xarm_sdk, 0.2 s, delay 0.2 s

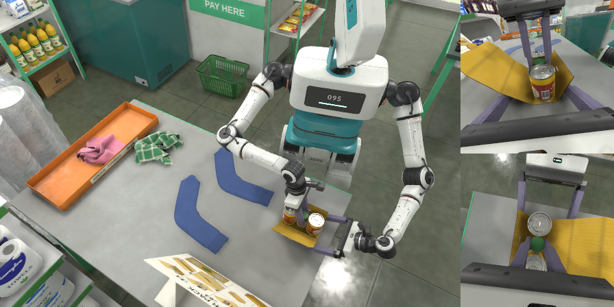R 464 -19 58, 6 27 -96, 97 -23 0, 35. L 490 26 21, -21 -89 -41, -97 23 0, 128. Base. Camera 1120 -69 1172, -61 -21 -76, -29 96 -4
right.set_servo_cartesian([463.7, -19.2, 57.8, -179.9, -15.9, 76.8])
right.set_gripper_position(230)
left.set_servo_cartesian([489.6, 25.9, 21.3, -179.9, -66.0, -103.2])
left.set_gripper_position(850)
base.move(0.0, 0.0, 0.0)

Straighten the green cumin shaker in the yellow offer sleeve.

right.set_servo_cartesian([463.9, -19.1, 57.3, -179.8, -15.9, 76.8])
right.set_gripper_position(456)
left.set_servo_cartesian([489.7, 25.9, 21.3, -179.9, -66.0, -103.2])
left.set_gripper_position(849)
base.move(-0.1, 0.0, 0.0)
